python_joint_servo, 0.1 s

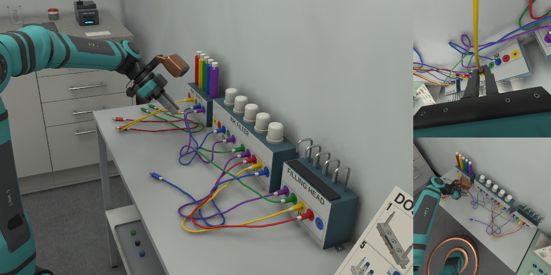R joints -48 -3 112 -48 69 95, 560 331 143, 61 -36 -71, 50 87 -1, 13. Camera 240 -906 710, 29 84 -46, 95 -32 2
arm.servo_j([-0.846, -0.056, 1.952, -0.832, 1.206, 1.663])
arm.gripper.move(0.013)

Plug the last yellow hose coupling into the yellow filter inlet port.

arm.servo_j([-0.811, -0.070, 1.985, -0.849, 0.997, 1.497])
arm.gripper.move(0.000)
